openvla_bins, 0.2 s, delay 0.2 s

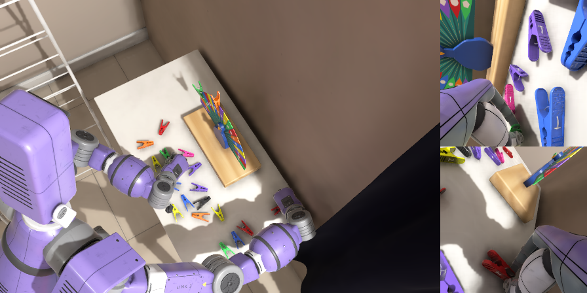R 223 196 1491, 25 23 94, -48 -82 32, 0, tips 16 36 123, 16 58 124, 7 44 69, -10 40 61. L -175 51 1541, -43 -27 86, -81 54 -24, 0, tips 15 -37 123, 16 -58 124, 7 -45 63, -11 -43 56. Base. Camera 1462, 3 -38 -93

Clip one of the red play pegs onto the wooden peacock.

128 128 128 128 128 128 0 130 134 124 129 123 125 128 128 127 128 128 128 131 121 112 124 131 127 0 128 133 131 127 123 131 128 128 128 128 128 128 128 128 128
